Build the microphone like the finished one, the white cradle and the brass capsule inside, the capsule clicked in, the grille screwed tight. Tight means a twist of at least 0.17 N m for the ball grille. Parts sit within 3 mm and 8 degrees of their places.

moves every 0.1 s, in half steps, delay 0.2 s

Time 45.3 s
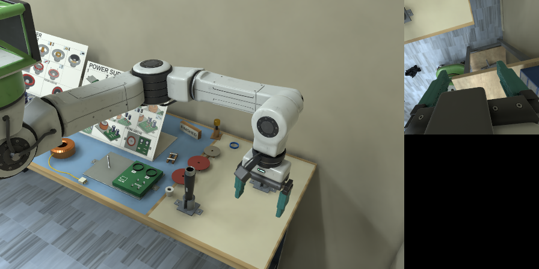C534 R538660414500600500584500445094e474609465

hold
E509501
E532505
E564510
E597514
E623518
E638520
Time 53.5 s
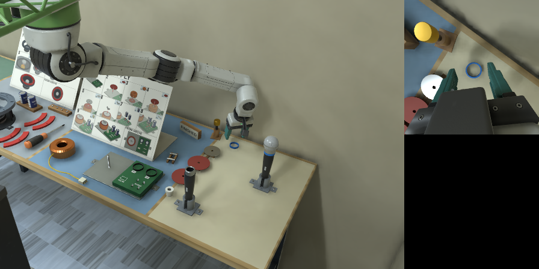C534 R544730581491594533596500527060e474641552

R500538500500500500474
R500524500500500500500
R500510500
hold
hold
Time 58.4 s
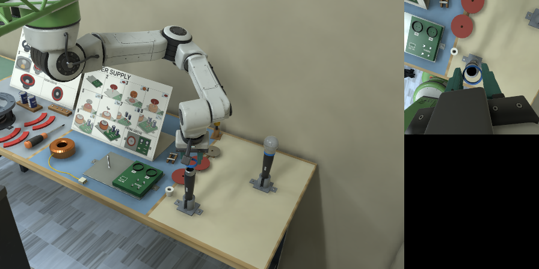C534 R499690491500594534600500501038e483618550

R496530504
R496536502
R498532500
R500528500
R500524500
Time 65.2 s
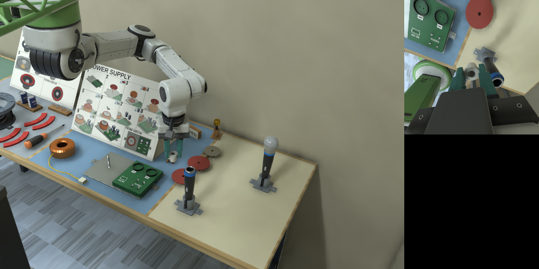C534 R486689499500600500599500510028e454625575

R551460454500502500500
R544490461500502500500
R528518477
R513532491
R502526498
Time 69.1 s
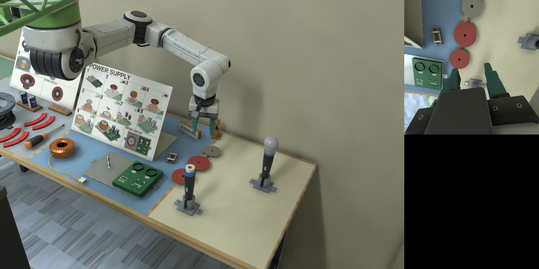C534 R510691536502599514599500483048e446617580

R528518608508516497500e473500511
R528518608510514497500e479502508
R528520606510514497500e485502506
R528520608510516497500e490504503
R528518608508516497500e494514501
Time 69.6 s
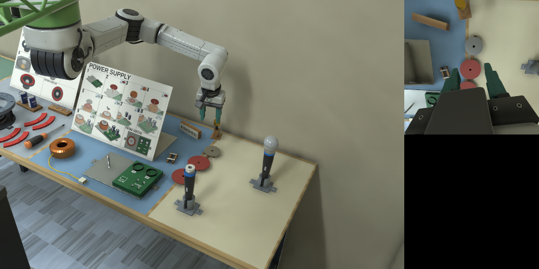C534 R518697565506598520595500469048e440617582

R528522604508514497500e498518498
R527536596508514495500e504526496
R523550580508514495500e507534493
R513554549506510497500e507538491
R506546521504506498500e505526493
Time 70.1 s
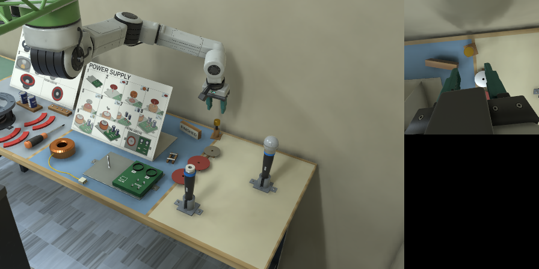C534 R525704592512596526590500457048e440622582

R504528504e504516496
R502512498
hold
hold
R500518498
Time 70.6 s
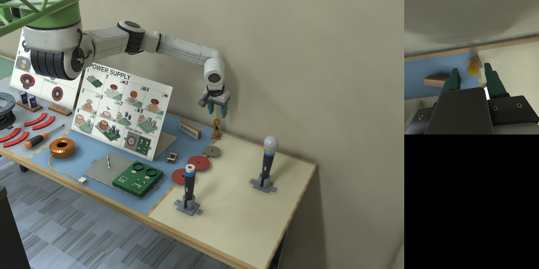C534 R526713597514595527588500453048e441627581

R500536498
R500542498
R500534498500500500467
R500522500
R500510498
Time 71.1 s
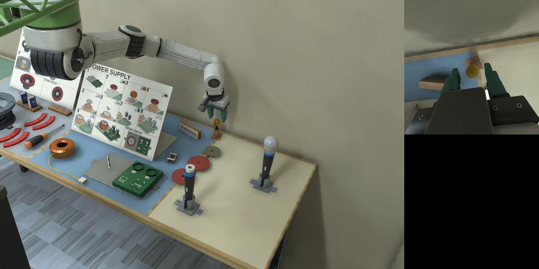C534 R526720596514595527588500453048e442632579

hold
hold
hold
hold
hold
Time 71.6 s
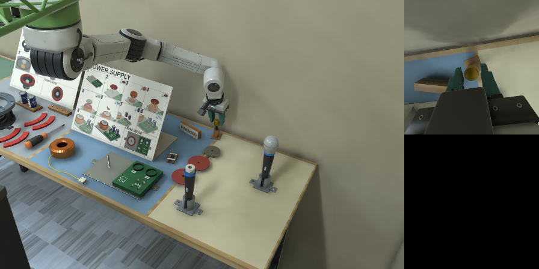C534 R526722596514595527588500453027e442633579

hold
R500474500500500500490e497478506
R500446500e491460513
R500424496502502500500
R496420484500506500500
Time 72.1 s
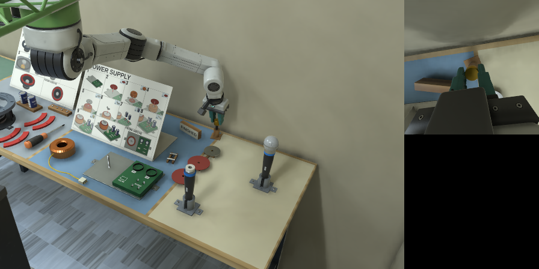C534 R527718596514595527588500453025e442628580

R489426455500512500500
R480442426500516500500e473454515
R477452404500520500500e483458510
R475456398500520500500e485464508
R474458396498520502500e492468505
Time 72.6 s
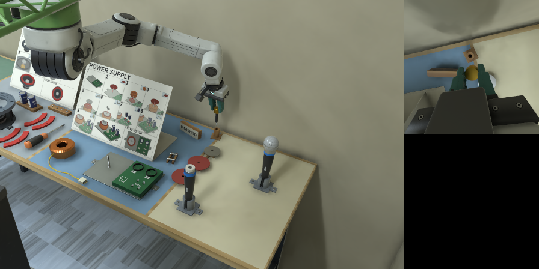C534 R523699582518595526582500443025e436617584

R475458398498520502500e500466502
R474458396500520500500e504470502
R474456396500520500500e512470497
R474458396500520502500
R474458396498520500500
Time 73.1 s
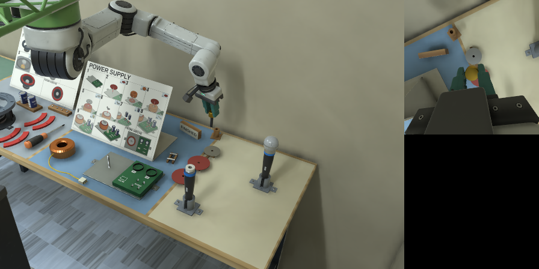C534 R517689558522595523572500431025e436608584

R474458396498520500500e529474489
R473456398500520500500e535468486
R475458398500522500500e544472479
R475460398500520502500e548476479
R475456398500520502500e557474470
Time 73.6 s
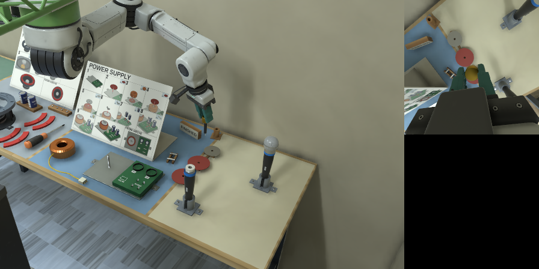C534 R510678531526595518558500418025e444601581

R474456396500520500500e561474465
R474458396500520500500e564478463
R475462398498520500500e567480452
R476478408500518500500e565484453
R477500422500516500500
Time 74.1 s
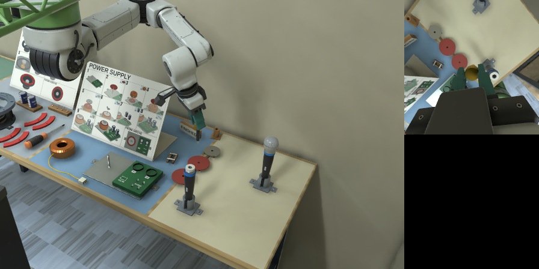C534 R502666501529595513540500408025e461595571

R486524449500512500500
R495538474498508502500
R497528492
hold
R500500500
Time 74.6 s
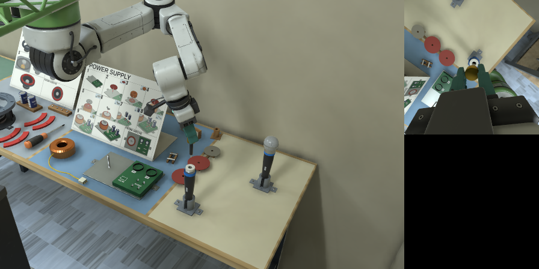C534 R499670489529595510531500405025e470599564

hold
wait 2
R498522502
R498544504500500502500e502524502
R498550502e506526497
R500546500
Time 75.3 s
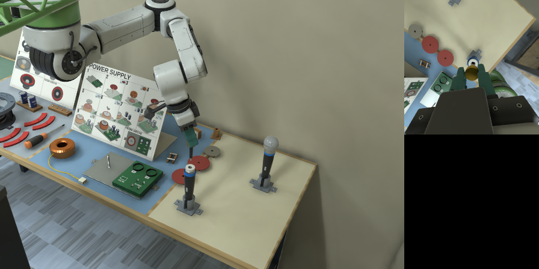C534 R499675490528595510531500405025e471601564

R500552498
R500558498
R500552498
R500540500e504522496
R500534500
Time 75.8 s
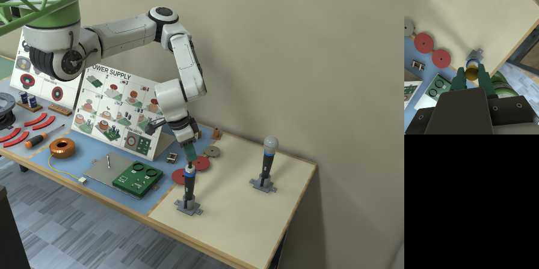C534 R499689489528595510531500405025e472611563

R500530500
R500522502
hold
R498506502
R498498500
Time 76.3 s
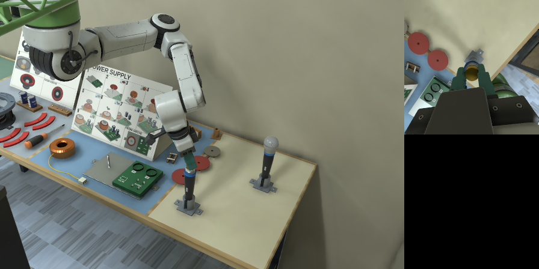C534 R499693489529595510531500405025e472613562

R498490500
R500484500
R500486500
R500492500
hold
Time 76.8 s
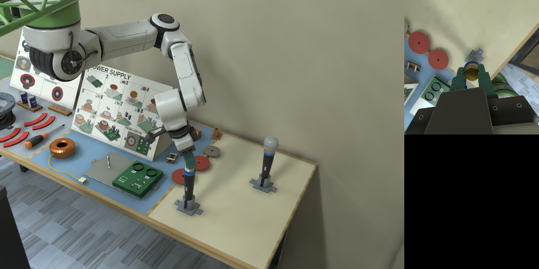C534 R499692489528595510531500405025e472613563

hold
R500506500
R500514500500500500517
R500512500
hold
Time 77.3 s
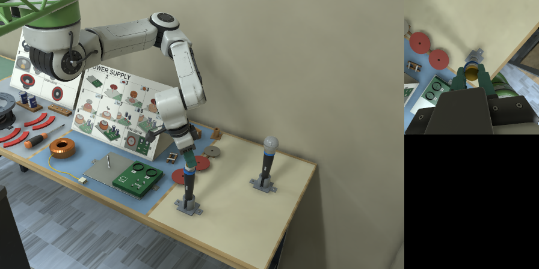C534 R499692490528595510531500405025e472614563

hold
hold
hold
R500496500500500500529e502490500
R500476500e502476498
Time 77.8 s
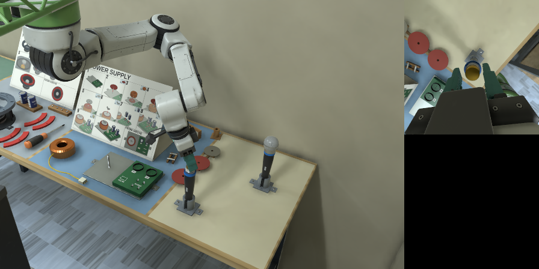C534 R499693490528595510531500405042e472614563

R498452502
R494442523498502502500
R489444547498502504500
R484454574499502506500
R482462593499504508500e397454566
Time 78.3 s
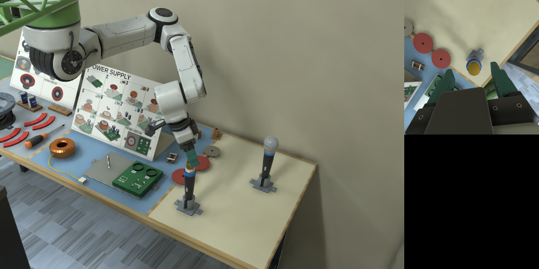C534 R498684493527596509530500405071e466605568

R479468603497504508500e380456564
R477468603497504506500e375464554
R479468601499504506500e380472544
R479468603499504506500e383474531
R479470603499502506500e390478520
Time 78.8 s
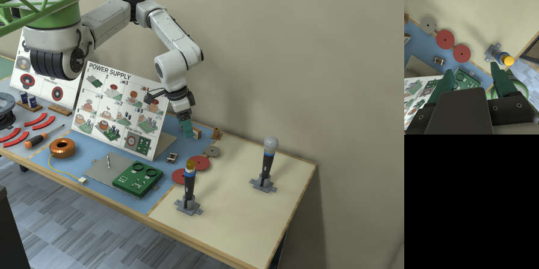C534 R492673520521598506527500404071e436595583

R479470603499502506500e395480514
R479468601499504508500
R479468603499504508500
R479468603499504508500
R479468603499504506500e439490495
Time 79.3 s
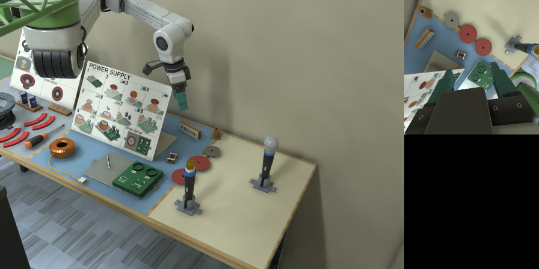C534 R487666545515599504524500403071e409591587

R479468603499504506500e447488494
R479470603499504508500
R479470601499504508500
R479468601501504506500
R479468601501504506500e485490496
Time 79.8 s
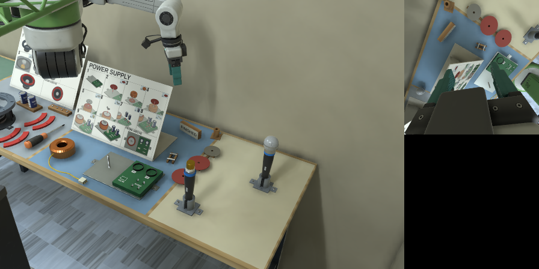C534 R482657572508600502521500402071e395589586

R481472601499502508500e496488496
R482488593499502508500e502500500
R483508578501504506500e506512503
R489530549500504504500e507518505
R496540523500502504500
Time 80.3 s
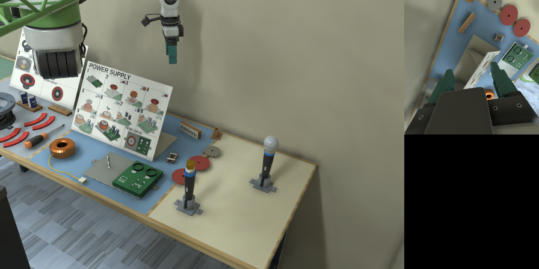C534 R476652600502600500518500402071e394589585

R501528506
R500510500
hold
hold
B500501501
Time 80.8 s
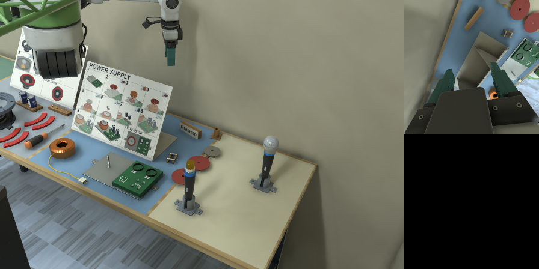C534 R476658603500600500517500401071e395592586

B502506510
B505517526
B508528542
B510536554
B511540561
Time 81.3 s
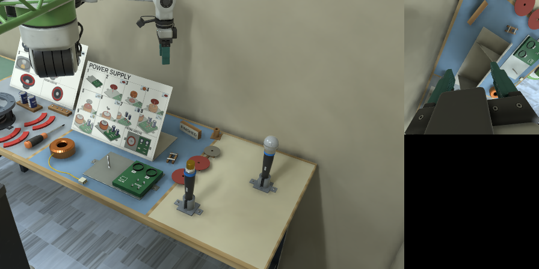C534 R456658613500600500524500403071e377592591

B511541562
B509537557
B508529546
R503498496 B505519530
hold
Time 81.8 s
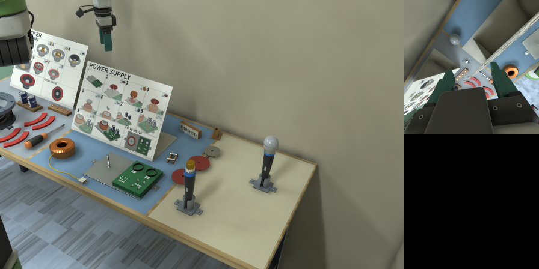C534 R394658635500600500544500410071e322592596

hold
hold
hold
hold
hold
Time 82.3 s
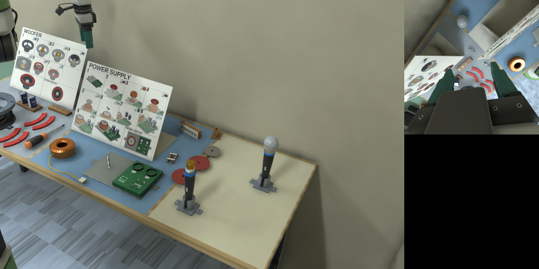C534 R388658636500600500546500411071e316592596

R516514513
R535532529
R551554543
R555568550
R550586547e566550526
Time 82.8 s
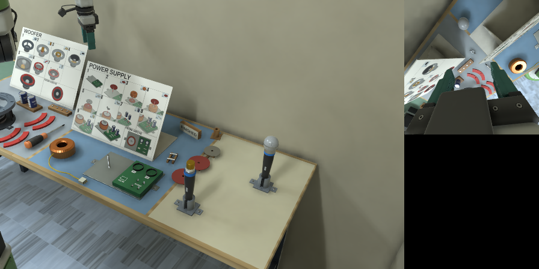C534 R393662640500600500546500411071e324597600

R543596539500498500500
R531602527
R523608519
R512612511e528562502
R504612503e523558498
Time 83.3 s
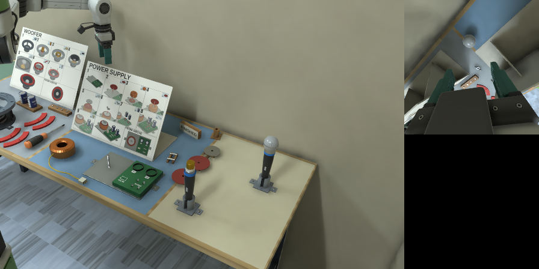C534 R405690651500600499547499412071e339614605

R500610500e521560496
R500606500
R500584500502498500500
R500560500
R500530500
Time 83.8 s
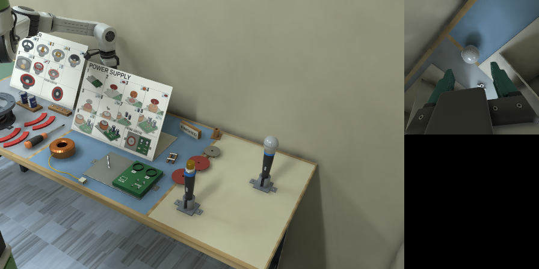C534 R405716651500600499547500412071e345629603

R500510500
hold
R500498498
R500500498
R500518500
R500538500
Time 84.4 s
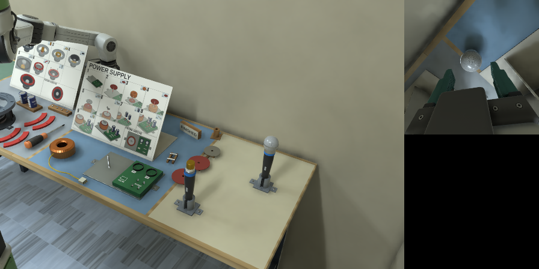C534 R405721651500600500547500412071e346632603

R502548500
R500550500
R500546500e520524494
R500538500500500500469
R500522502
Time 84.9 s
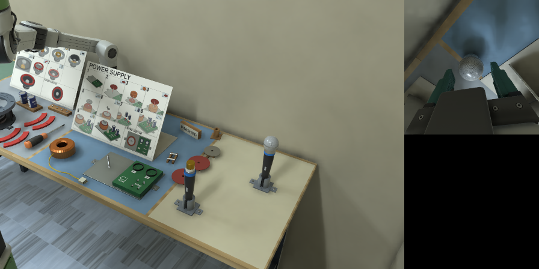C534 R405732651500600500547500412071e350639601

hold
hold
hold
R500500500
hold
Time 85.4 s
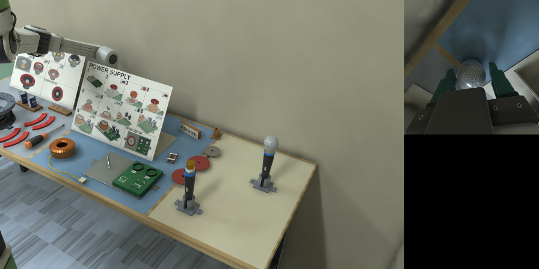C534 R405736651500600500547500412056e352641600

hold
hold
R500474498500500500490
R500446500
R498414502
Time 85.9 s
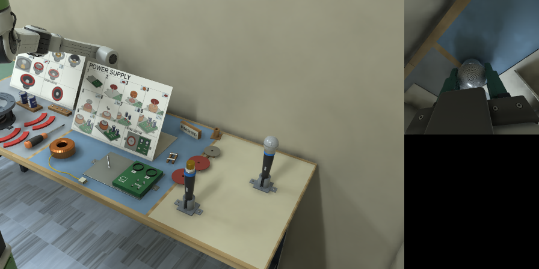C534 R405735651500600500547500412049e351640601

R498396500e466432516
R500386498e469426514
R500386498e475430511
R500388500e475436505
R500386500e481436504
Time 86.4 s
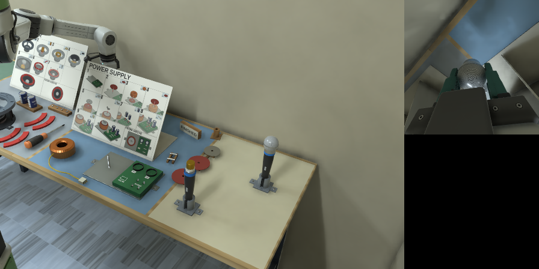C534 R405705651500600500547500412049e342624604

R500388500e482436500
R502388498e487434502
R506388491e490438498
R512390480e493438496
R522404462500494500500e493442495
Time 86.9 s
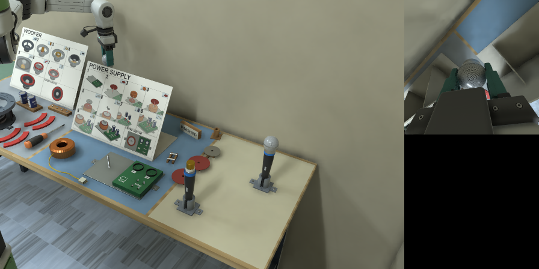C534 R405678651500600500547500412049e338606605

R534418444500486500500e495448493
R544442423498478500500e503458495
R551464410498474500500
R556484405500474500500
R556496403500474500500e526486503
